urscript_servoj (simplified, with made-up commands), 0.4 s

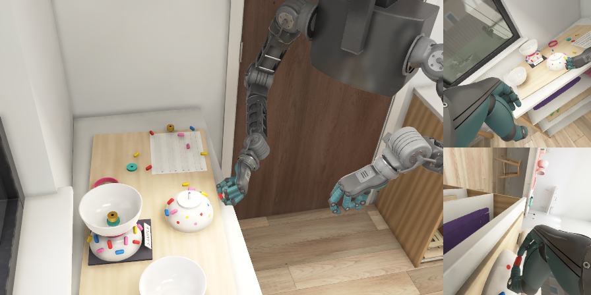R joints -7 25 -34 104 -44 -31 -6, 509 -175 62, 75 -48 -44, 54 84 1, 11, tips 17 27 106, 18 64 108, 6 43 69, -10 41 61. L joints 32 51 -22 115 66 -79 -2, 518 241 313, 0 0 -100, -77 64 0, 40, tips 15 -19 125, 23 -74 125, 6 -74 125, -10 -40 66. Torso joints 458. Base. Camera 1408 492 1183, -62 -46 -63, -62 78 4
right: servoj([-0.1279, 0.4355, -0.5850, 1.8162, -0.7698, -0.5488, -0.0996])
right: rq_move(225)
right: set_thumb([0.017, 0.027, 0.106])
right: set_index([0.018, 0.064, 0.108])
right: set_middle([0.006, 0.043, 0.069])
right: set_ring([-0.010, 0.041, 0.061])
left: servoj([0.5545, 0.8961, -0.3911, 2.0111, 1.1593, -1.3782, -0.0401])
left: rq_move(148)
left: set_thumb([0.015, -0.019, 0.125])
left: set_index([0.023, -0.074, 0.125])
left: set_middle([0.006, -0.074, 0.125])
left: set_ring([-0.010, -0.040, 0.066])
set_torso([0.458])
set_base([0.000, 0.000, 0.0000])

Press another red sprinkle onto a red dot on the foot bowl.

right: servoj([-0.1109, 0.4386, -0.5787, 1.7871, -0.7613, -0.5171, -0.0872])
right: rq_move(230)
right: set_thumb([0.017, 0.028, 0.105])
right: set_index([0.018, 0.061, 0.107])
right: set_middle([0.006, 0.044, 0.069])
left: servoj([0.5557, 0.8950, -0.3917, 2.0100, 1.1590, -1.3784, -0.0402])
left: rq_move(149)
left: set_thumb([0.015, -0.019, 0.124])
left: set_middle([0.006, -0.075, 0.125])
set_base([0.000, 0.000, -0.0001])
